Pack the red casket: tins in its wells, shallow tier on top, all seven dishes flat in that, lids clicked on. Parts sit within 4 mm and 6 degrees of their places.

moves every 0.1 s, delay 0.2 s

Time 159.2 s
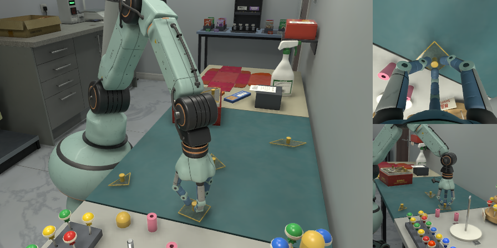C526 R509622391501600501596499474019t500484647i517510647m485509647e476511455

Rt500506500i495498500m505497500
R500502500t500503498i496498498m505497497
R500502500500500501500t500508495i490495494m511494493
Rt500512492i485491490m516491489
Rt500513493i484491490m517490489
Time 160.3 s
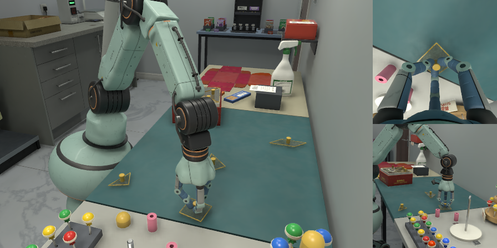C526 R509624391501600500596499474008t500491646i513507646m490506646e476511455

R501457535500503500500
R501454550500504500500
R501453560500504500500
R502456565500505500500
R502467566501505500500
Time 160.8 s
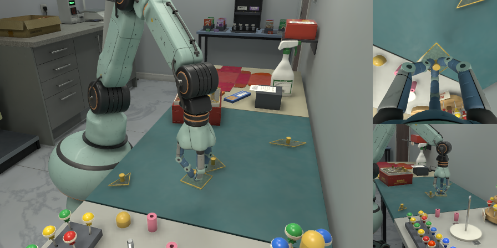C526 R510605405501600500595499470008t500491646i512507646m490506646e468502471

R502479566501505501500
R502490566501505501500
R503496567501505500500
R511499565502505499500
R517500563502505500500
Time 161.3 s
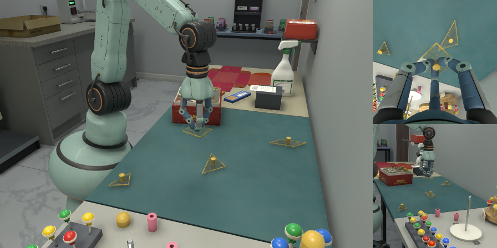C526 R512590441500600499592499462008t500491646i512507646m490506646e450495494

R507501565501505500500
R492501570501505500500
R490500571502505499500
R497500568502505500500
R503500566502505500500m517492490
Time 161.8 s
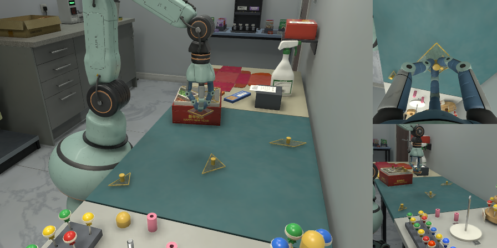C526 R515590477500600499588499453008t500491646i512507646m490506646e436494495

R504501567501505500500
R503500567501505500500
R502500566502505500500
R502501557502504500500
R502504545502503500500
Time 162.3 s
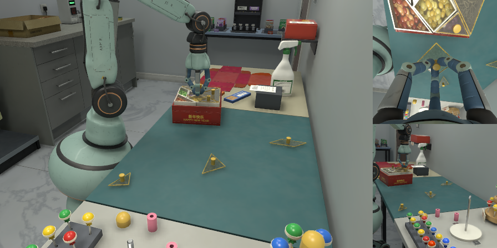C526 R516590513500600498584499445008t500491646i513507646m490506646e440494486

R502511530
R501518516501501500500
R500517506
R500512501
R500506500
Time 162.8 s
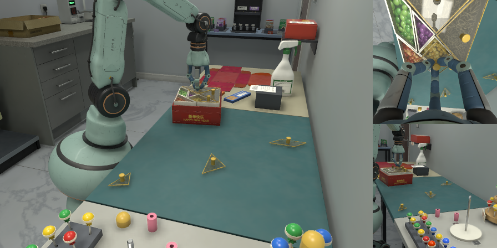C526 R517594534500600499581499441008t500491646i513507646m490506646e451495490

hold
hold
hold
R499501500
R498503500500501500500
R498504500
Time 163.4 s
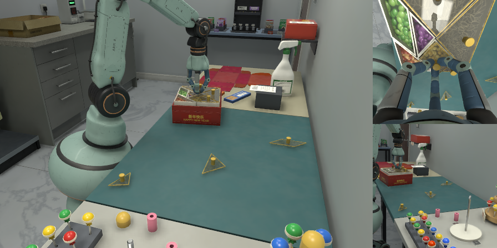C526 R517597534500600500581500441008t500491646i513507646m490506646e452496490

R499505500
R500507500
R500508500
R500509500
R500509500
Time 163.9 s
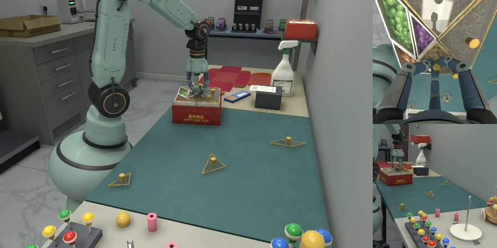C526 R517600534500600500580500440008t500491646i513507646m490506646e453496491

R500510500
R500512500
R500512500m516491490
R500512500
hold
hold
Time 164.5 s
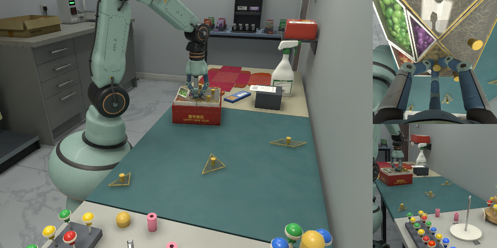C526 R516602535501600500580499440007t500492645i513507645m490506645e454496491

R501505500t500506497i492495496m508495496
R501498500t500499500i499500500m501500500
R500497500t500498500i502501500m498501500
R500497500t500497500i503502500m497502500
Rt500490500i507504500m494504500
R500498500t500490500i507504500m493504500
Ri504502500m495502500
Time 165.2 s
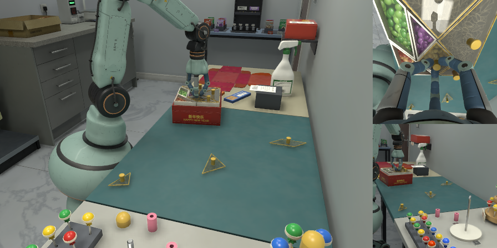C526 R517601535500600500580500440013t500489646i515509646m488508646e454496491

R500500500i499499500
R500500500t500495501i502501501m495502501
R500496500
R500491500m497502500
R501483499t500498500
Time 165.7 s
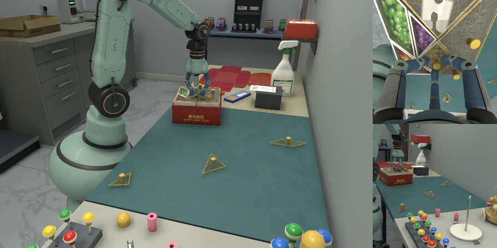C526 R517601534500600500580500440029t500478646i520511646m481511646e453496491

R502478497
R509483489500498500500
R518491478500496500500
R528497464499494500500
R534500454499491500500
